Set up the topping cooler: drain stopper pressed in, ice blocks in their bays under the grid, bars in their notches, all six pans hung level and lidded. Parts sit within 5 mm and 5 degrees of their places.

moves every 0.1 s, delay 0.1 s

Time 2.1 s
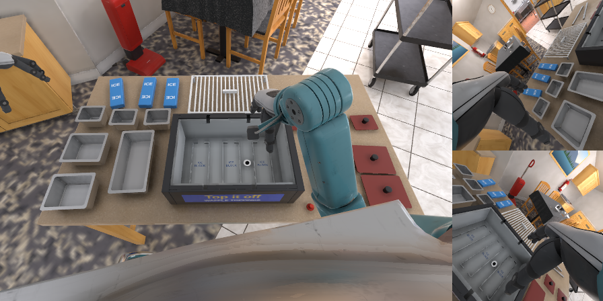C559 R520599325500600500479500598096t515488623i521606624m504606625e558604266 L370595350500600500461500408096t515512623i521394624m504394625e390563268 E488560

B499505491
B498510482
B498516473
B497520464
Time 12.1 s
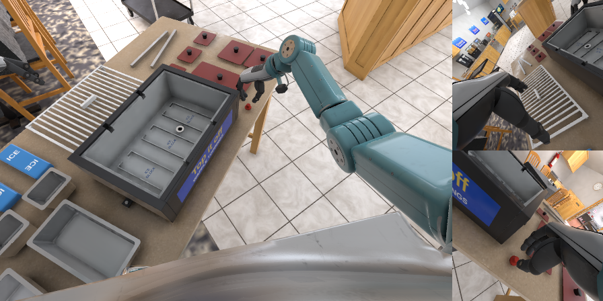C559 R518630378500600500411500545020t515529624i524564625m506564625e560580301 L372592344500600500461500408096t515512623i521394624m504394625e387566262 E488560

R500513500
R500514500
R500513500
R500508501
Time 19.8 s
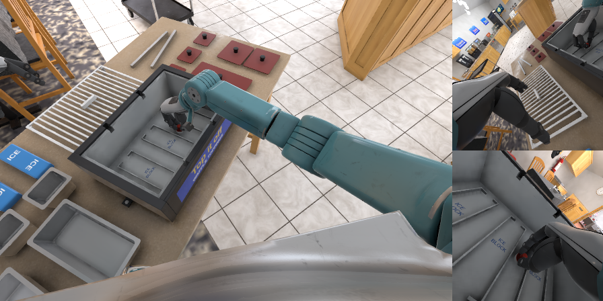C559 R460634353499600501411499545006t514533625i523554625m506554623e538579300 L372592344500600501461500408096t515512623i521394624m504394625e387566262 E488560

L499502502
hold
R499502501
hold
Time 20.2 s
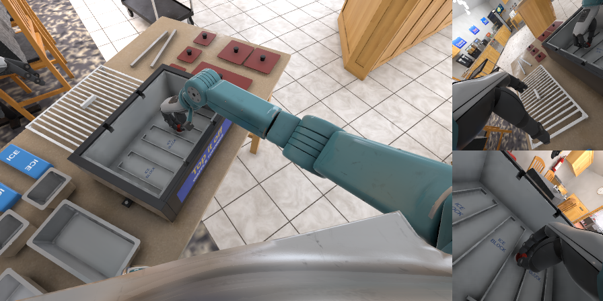C559 R460634353500600501411499546006t515533625i524554625m506555624e539579300 L372592344500600500461500408096t515512623i521394624m504394625e387566262 E488560

hold
R499500501
R499499501
R498498501
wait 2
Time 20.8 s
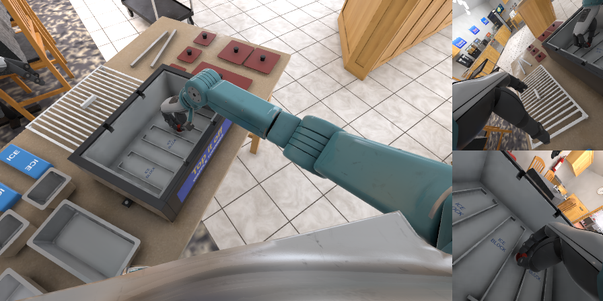C559 R460634353500600501411500546006t515534625i524555625m506555624e539579300 L372592344500600500461500408096t515512623i521394624m504394625e387566262 E488560

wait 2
E509496
E532484
E563470
E587458
E593455
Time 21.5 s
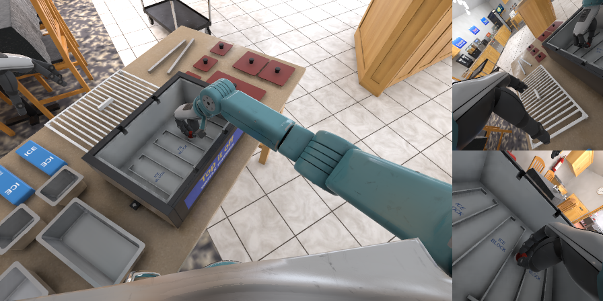C555 R480635356500600501420500559006t515534625i524555625m506555624e549581290 L392593361500600500446500416096t515512623i521394624m504394625e394567278 E497555

E577462
E547477
hold
hold
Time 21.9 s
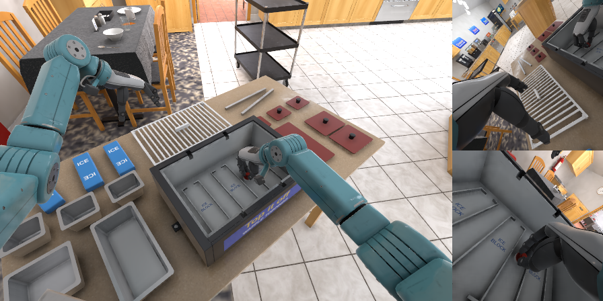C546 R519639352500600501441500581006t515534625i524555625m506555624e565584269 L437597385500600500423500436096t515512623i521394624m504394625e413571304 E515546

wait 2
Rt499510497m500498499
hold
R499498502t500507498i500498499m500499499 L496502498t500497501i500503501m500504500
Rt500502500i500499500m500499500 L484508492500499500500t500491501i500509501m500509500
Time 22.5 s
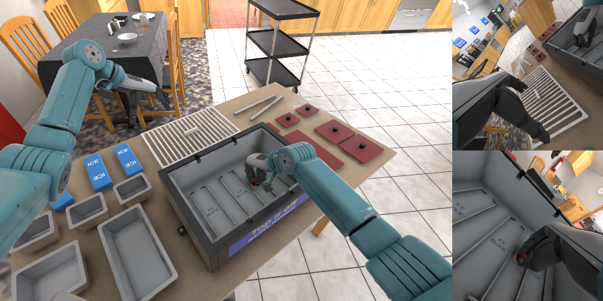C546 R521639352500600501443500582006t515534625i524555625m506555624e566584268 L439597385500600500422500437096t515512623i521394624m504394625e414571306 E516546

R499497502t500499500i500501500m500501500 L470514486500498500500t500488501i500511501m500512500
Rt500499500i500502500m500502500 L460518481500497500500t500488500i500512500m500512500
Rt500499499i500503500m500503500 L456520478500497499500t500494500i500504500m500501500
Rt500499499i500504500m500503500 L455520478500497499500t500486501i500509501m500505500
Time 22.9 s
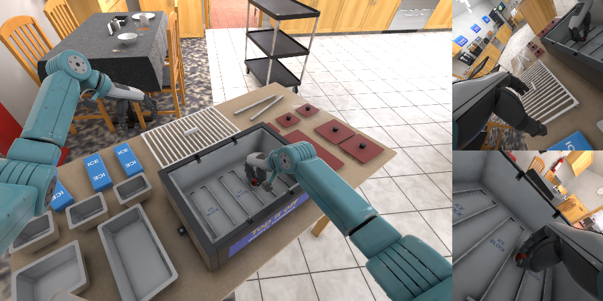C546 R521638352500600501443499582011t515530625i524556625m506556624e566584268 L426603378500600501425501434077t515499624i521408625m504407625e404577296 E516546

R500494500t500496499i500508500m500506500 L454520478500497500500t500496500i500502500
R500482500m500506501 L454521477500497500500i500503500
R503469499t501498500 L454521477500496500500t500499500
R511459496t500501500 L454521477500496500500t501481499i500511500m500506500
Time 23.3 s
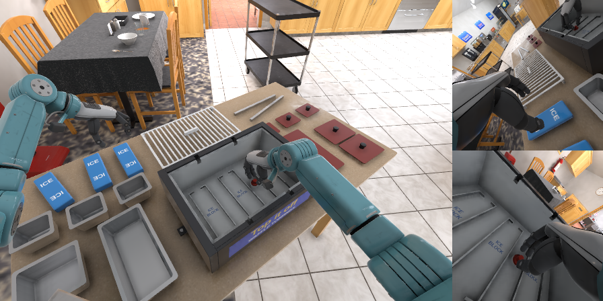C546 R521633352500600501443499582021t515527624i524563625m506562625e568583269 L406612369501600501428502431067t515493625i521412626m504410625e394580284 E516546

R520456492t500502500m500501500 L455521477500497500500t500501500i500501500m500502500
R530462488499502500500t500502500 L455521477500497500500
R539471484499504500500 L455521477500497500500
R545481482499505500500 L455521478500497500500
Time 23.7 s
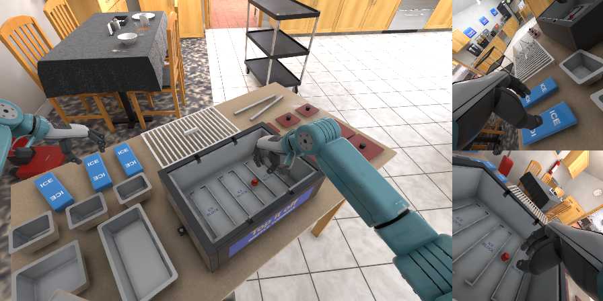C546 R531616348500600501444499583020t515529624i524564625m506564625e581581266 L386621359502600502431503427063t515491625i521414626m504413625e388580275 E516546

R548488480499505500500 L455520478500497500500
R550491480500505500500 L454520477500496500500
R549492480500504500500 L457520478
R549491480499504500500 L465516483500498501500
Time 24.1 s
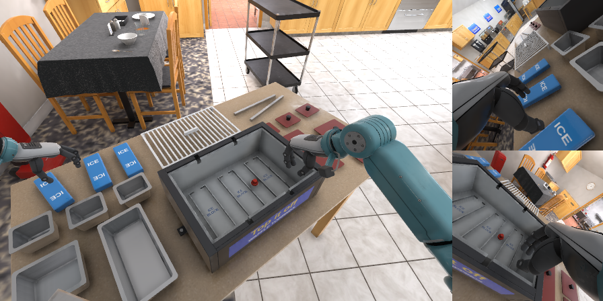C546 R551610340500600502451498587020t515529624i524564625m506564625e596582255 L367630349503600502435504424066t515494625i521413626m504413625e384577273 E516546

R549492481499504500500 L475511488500498501500
R549492481499504500500 L487506494
R549491480499504500500
R549491480500504500500
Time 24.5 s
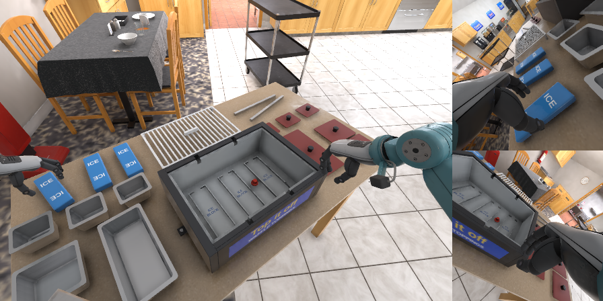C546 R572606332500600501456499590020t515529624i524564625m506564625e608580244 L358634345503600503436504423066t515494625i521413626m504413625e383575274 E516546

R549492480500504500500
R549491480500505500500
R549491481499505500500 L500500500
R548492481499504500500
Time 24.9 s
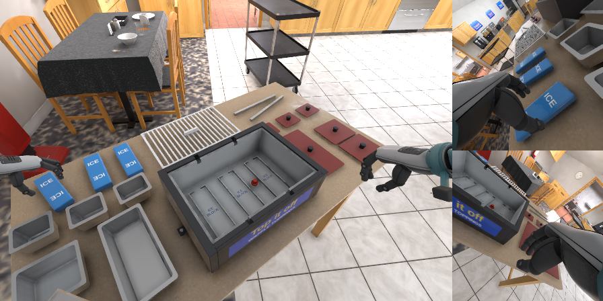C546 R594602323500600502462498592020t515529624i524564625m506564625e617575232 L358634345502600503436503423066t515494625i521413626m504413625e383575274 E516546

R545492482500504500500
R537493485500503500500
R526495489500502500500
R513498495
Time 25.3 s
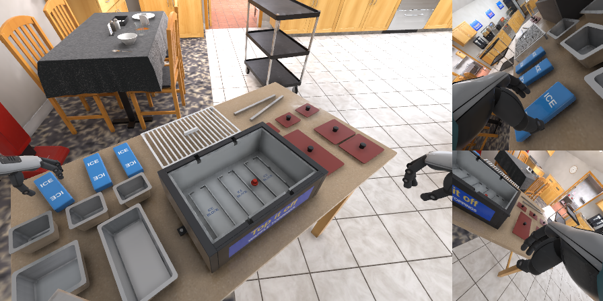C546 R610599316500600502466498594020t515529624i524564625m506564625e621571225 L358634345502600503436503423066t515494625i521413626m504413625e383575274 E516546

R504500499
hold
R500500500
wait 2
R500499500 L500499500
Re503499500 Le500505498
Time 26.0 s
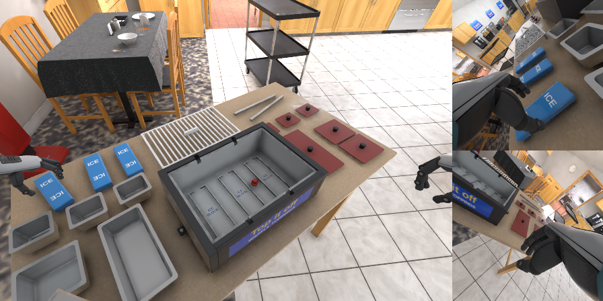C546 R613599315500600501467498594020t515529624i524564625m506564625e622570224 L358634345502600502436503423066t515494625i521413626m504413625e383575274 E516546

R500499500e504502501 Le498510496
Re504507503 Le497514495
Re504510504 Le496515495
R500500500e504510504 Le497514496
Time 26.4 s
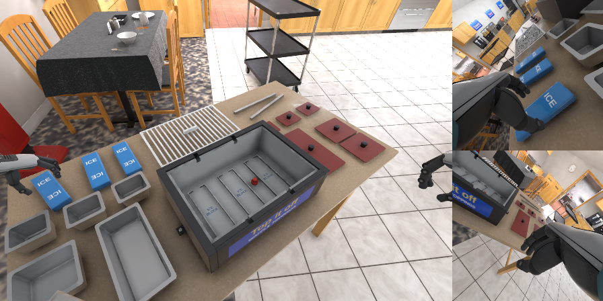C546 R613595314500600502467498594020t515529624i524564625m506564625e623568223 L357630344502600502436503423066t515494625i521413626m504413625e382575272 E516546

Re503508503 L500500500e497511497
R500501500 Le498507498
R500500500
hold
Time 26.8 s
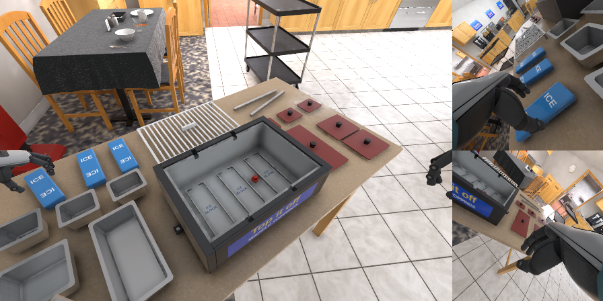C546 R612590312500600501467498594020t515529624i524564625m506564625e624566222 L357625342502600502436503423066t515494625i521413626m504413625e380575268 E516546

hold
hold
L500505500500499500500
R500501500 L499510500
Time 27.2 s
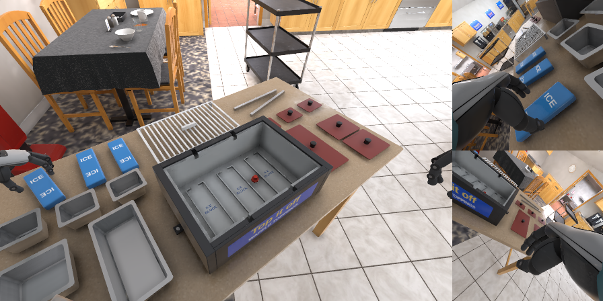C546 R612590312500600502467498594020t515529624i524564625m506564625e624566223 L357625342502600503436503423066t515494625i521413626m504413625e381575269 E516546

L499514500
L500516501
L500516500
L500515500
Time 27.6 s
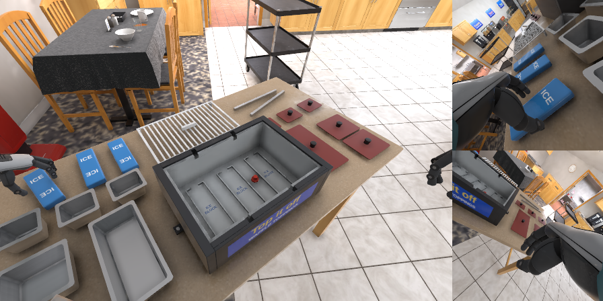C546 R612590312500600501467498594020t515529624i524564625m506564625e624566222 L357631342502600503437503422066t515494625i521413626m504413625e382576271 E516546

L500510500
hold
hold
hold
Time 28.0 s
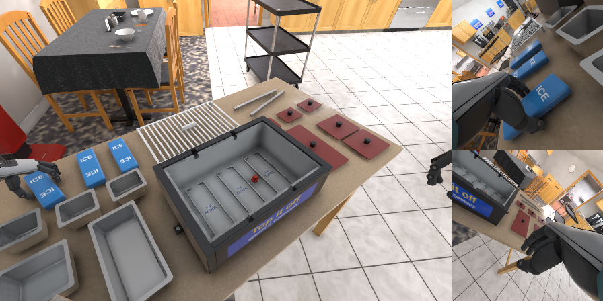C546 R612590312500600501467498594020t515529624i524564625m506564625e624566223 L357634342502600503437503422066t515494625i521413626m504413625e383576271 E516546

Lt500496500i500503500m500505500
hold
Lt500496500m500505500
Lt500496500i500503500m500505500
Lt500496500i500504500m500505500
Lt500496500m500505500
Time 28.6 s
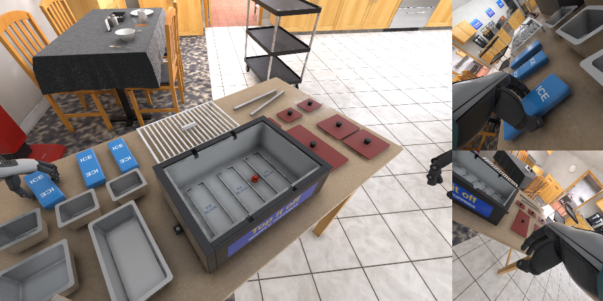C546 R612590312500600501467498594020t515529624i524564625m506564625e624566222 L357634342502600503437503422055t515488625i521418626m504419625e383576271 E516546

Lt500496500i500504500m500499500
Lt500501500i500505500
hold
Lt500489499i500507499m500505499
Lt501474495i500513497m500510498
Lt503464491i499520495m500513497
Lt503466492
